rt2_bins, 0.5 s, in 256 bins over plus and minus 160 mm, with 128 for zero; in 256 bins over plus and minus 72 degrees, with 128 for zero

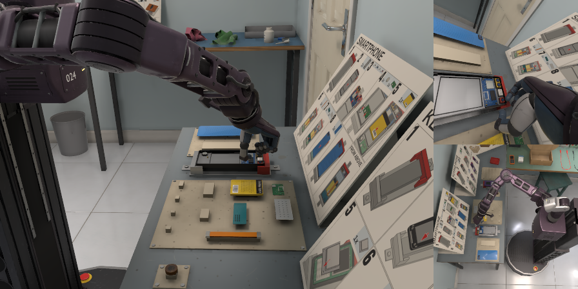R 519 -54 844, -8 -3 -100, 66 75 -7, 11, tips 15 23 90, 15 56 92, 5 37 62, -8 34 56, -18 33 50. Base. Camera 547 -836 1234, -13 90 -41, 99 12 -4

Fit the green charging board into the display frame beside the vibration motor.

0 157 98 124 131 122 182 220 128 128 128 128 128 128 128 128 128 128 128 128 128 128 128 128 128 128
